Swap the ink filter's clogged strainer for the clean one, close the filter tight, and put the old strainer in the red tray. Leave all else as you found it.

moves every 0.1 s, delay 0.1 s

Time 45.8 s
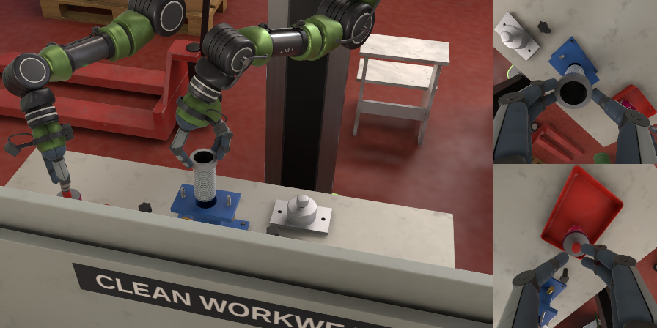C541 R400703472500600500451500587018t500482645i512517646m488517646e449644553 L476685470501600500414500448048t500532645i512467646m488468646e554645537

hold
R501502501 L500503500500499499500
R501507501 L499509498500499498500
R502514501 L499521498500500498500
R502518501 L500532499
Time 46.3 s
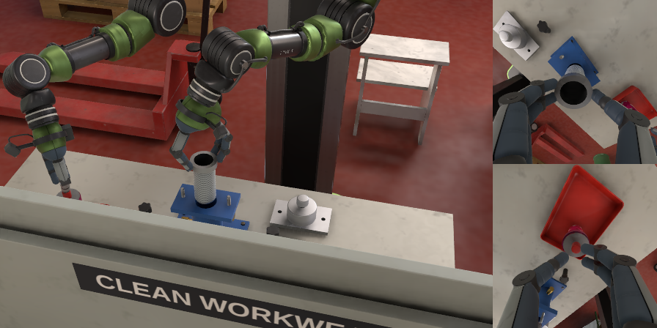C541 R400704472500600500451500587018t500482645i512517646m488517646e449644553 L475687470502600500415501448048t500532645i512467646m488468646e553644537

R502517501 L501543501500500499500
R501512501t500504500i500496500m500496500 L501547501
R501507501t500505500i500495500m500495500 L501543502
Rt500505500 L502535501
Rt500505500i500495500m500495500 L502525501
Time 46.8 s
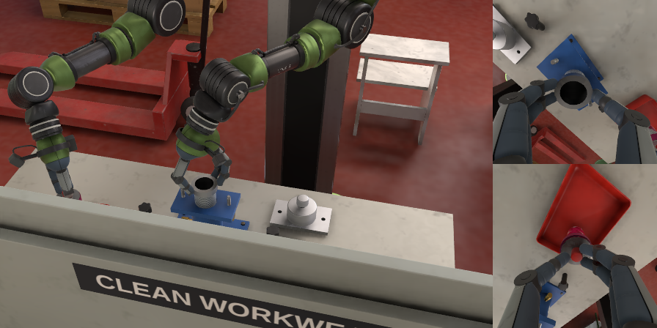C541 R400710472500600500451500587012t500485645i512515647m488514647e449644552 L475705469504600500415503448048t500532645i512467646m488468646e553644537

Rt500502499i500498499m500498499 L502517501
Rt500508496i500494497m500494497 L501508501
Rt500514493i500490495m500490495 L501503501
Rt500515492i500489495m500488495
Rt500514494
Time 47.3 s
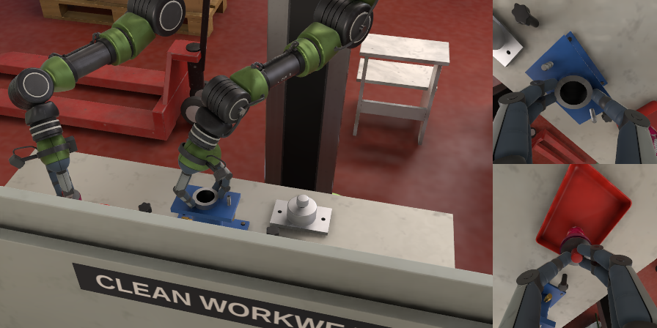C541 R400711472500600500451500587007t500488645i512512646m488512646e448644552 L475712469503600500415503448048t500532645i512467646m488468646e552644536

hold
hold
hold
R501493501 L501499501t500493499i500508499m500507499
R501485501 L501498501t500501500i500501500m500501500
R501471501 Lt500502500i500499500m500499500
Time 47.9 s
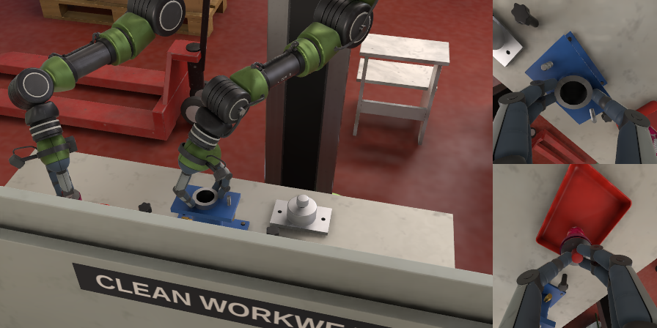C541 R400711472500600500451500587006t500489644i512512646m488512646e449644552 L475712469503600500415503448048t500532645i512467646m488467646e552644536

R502459501 L501498501t500502500i500497500m500497500
R505446501 L501493501t500503500i500496500m500496500
R511442501 L502486501t500507500i500493500m500493500
R529452501 L504474502499502500500i500495500
R549470501 L508466504498504501500i500497500m500497500
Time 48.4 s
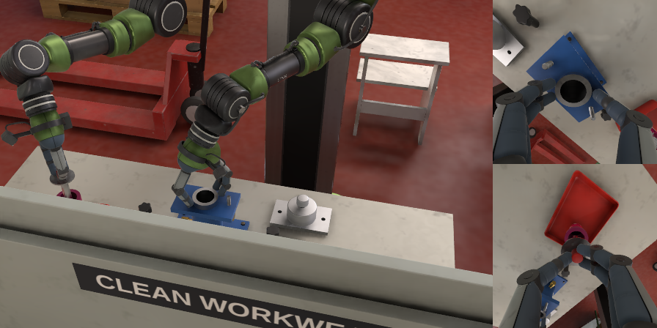C541 R401693472500600500451500587006t500489644i512512646m488512646e450645553 L475710469503600500415503448057t500537645i512462647m488463646e552644537

R563484500 L516470506495510502500t500510501i500491500m500491500
R568490500 L525482509492515502500t500512501i500488500m500488500
R569491500 L531496511489518502500
R569493500 L532504512488519503500
R568493500 L532508511488520503500
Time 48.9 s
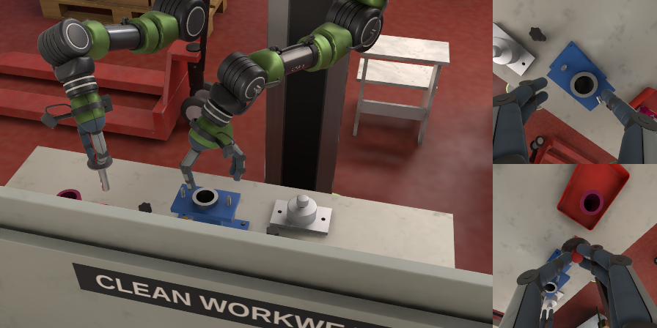C541 R426684471500600500451500587006t500489644i512512646m488512646e462651557 L482701471500600491408496462084t500551646i512450647m488450647e561650543

R568493500 L531510511488520503500
R568493500 L531511511489520503500
R568493499 L532511511489520503500
R568495499 L532511511489520503500
R565500500 L532511511488520503500
